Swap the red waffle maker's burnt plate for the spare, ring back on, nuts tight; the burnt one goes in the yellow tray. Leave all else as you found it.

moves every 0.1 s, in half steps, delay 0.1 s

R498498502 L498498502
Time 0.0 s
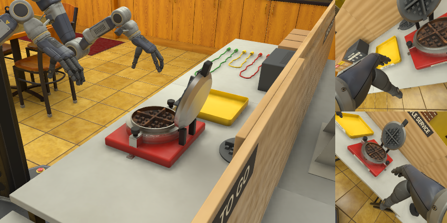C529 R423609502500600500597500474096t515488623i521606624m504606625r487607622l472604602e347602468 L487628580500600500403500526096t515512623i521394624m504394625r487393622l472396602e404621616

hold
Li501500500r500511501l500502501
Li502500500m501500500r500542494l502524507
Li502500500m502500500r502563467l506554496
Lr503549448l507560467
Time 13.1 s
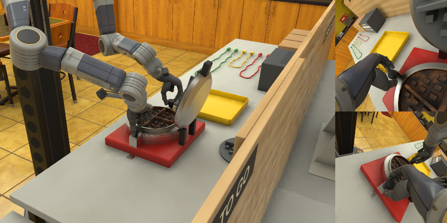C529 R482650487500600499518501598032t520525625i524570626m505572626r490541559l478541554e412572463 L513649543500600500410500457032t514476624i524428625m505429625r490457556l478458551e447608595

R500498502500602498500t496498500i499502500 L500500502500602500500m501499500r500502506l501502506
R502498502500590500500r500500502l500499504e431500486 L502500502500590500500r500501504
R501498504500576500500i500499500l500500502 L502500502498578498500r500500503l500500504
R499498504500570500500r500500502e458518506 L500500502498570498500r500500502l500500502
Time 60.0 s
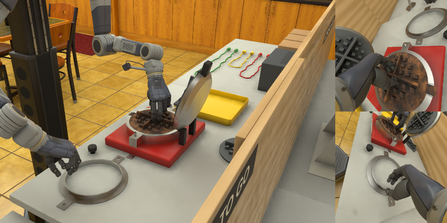C529 R433657439500600500586500551016t515531624i524562625m506562625r490540566l478539560e357587472 L498651515500600499473501596021t515471624i523435625m506434625r490460566l479461559e441609597

Lt504469487i498518494m499515494r500500497l501500497
Lt504469487m499515494r500500497l501500498
Lt503470487r500500497l501500498
Lr500500497l500500498
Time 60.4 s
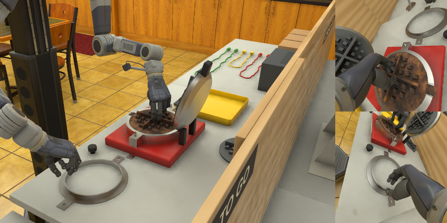C529 R433657439500600500586500551016t515531624i524562625m506562625r490540566l478539560e357587472 L498651515500600500473500596018t515469623i523437625m506435624r490460562l479461556e441609597

Lr500500497l500500498
L499498504
L499484504r500499497l500499498
L500472502
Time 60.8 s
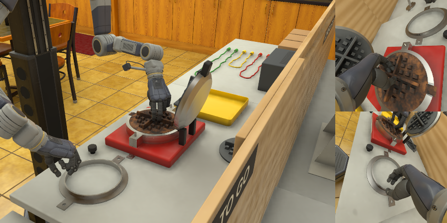C529 R433657438500600500586500551016t515531624i524562625m506562625r490540566l478539560e357587472 L498651515500600500474500596018t515469623i523436625m506435625r491460559l479460553e441609597

L500464502
L492462507r499499499l500499499
L483470515
L484468527
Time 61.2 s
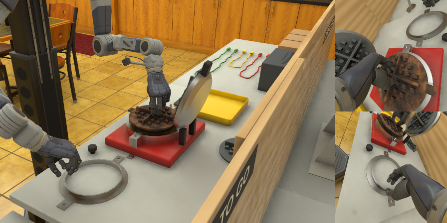C529 R433657439500600500586500551016t515531624i524562625m506562625r490540566l478539560e357587472 L496645516500600500473500596018t515469623i523437625m506435625r490458557l478459552e441610598

L498464540r500499499l500499499
L516470559
L535482579
L546490593
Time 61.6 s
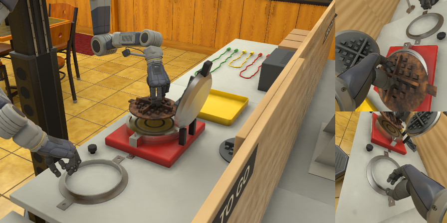C529 R433657438500600500586500551016t515531624i524562625m506562625r490540566l478539560e357587472 L499640529500600500474500596018t515469623i523437625m506435625r490458556l478458551e439611603

L551492598
L556492593
L566492585
L579494574
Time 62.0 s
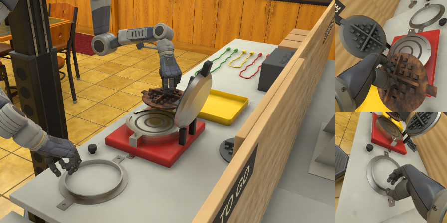C529 R433657439500600500586500551016t515531624i524562625m506562625r490540566l478539560e357587472 L512640549500600500474500596018t515469623i523437625m506435625r490458556l478458551e441610604

L592496560e560482457
L598498549e574476456
L601498545e583470466
L600498547e588464478
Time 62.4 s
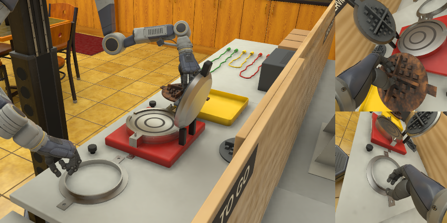C529 R433657438500600500586500551016t515531624i524562625m506562625r490540566l478539560e357587472 L533641560499600500474500596018t515469623i523437625m506435625r490458556l478458551e456606596

L598496547
L592502548
L586512550
L567524549
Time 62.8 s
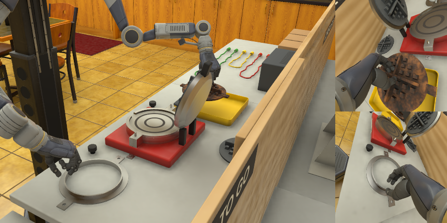C529 R433657439500600500586500551016t515531624i524562625m506562625r490540566l478539560e357587472 L554643571499600500474500597018t515469623i523437625m506435625r490458556l478458551e475596596

L544534546
L523532535
L511520525
L503508513
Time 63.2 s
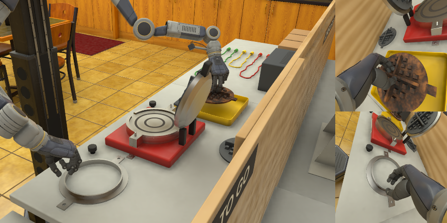C529 R433657439500600500586500551016t515531624i524562625m506562625r490540566l478539560e357587472 L562651579500600500474500597018t515469623i523437625m506435625r490458556l478458551e483591600

L499500506
hold
hold
L498494500
hold
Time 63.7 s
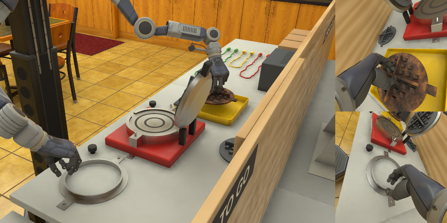C529 R433657439500600500586500551016t515531624i524562625m506562625r490540566l478539560e357587472 L562652579500600500474500596018t515469623i523437625m506435625r490458556l478458551e483591601

L498504500
L496524497
L493542494
L495546493t502470487m499516493r500499500
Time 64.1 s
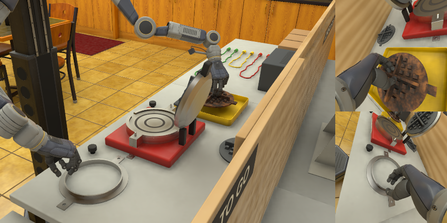C529 R433657439500600500586500551016t515531624i524562625m506562625r490540566l478539560e357587472 L562657579500600500474500596018t515469623i523437625m506435625r490458556l478458551e483591601

L497540495
L498528500
L496516501t501484495i499508498m500508497
Lt501500500i500499500m500501500
